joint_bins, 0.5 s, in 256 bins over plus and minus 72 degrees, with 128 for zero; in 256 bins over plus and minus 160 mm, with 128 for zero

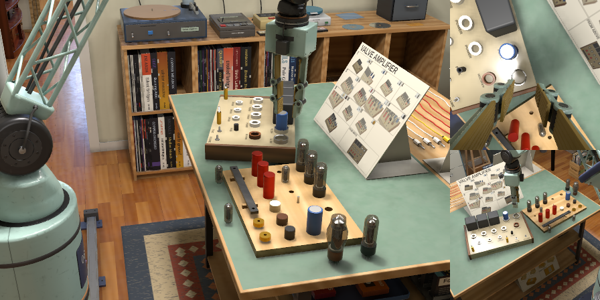R joints -16 29 102 1 48 -31, 743 201 170, 1 1 -100, 72 -69 0, 44. Torso joints 32. Camera 233 -1270 809, 19 87 -45, 98 -22 0

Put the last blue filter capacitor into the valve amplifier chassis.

144 123 137 128 124 113 63 128
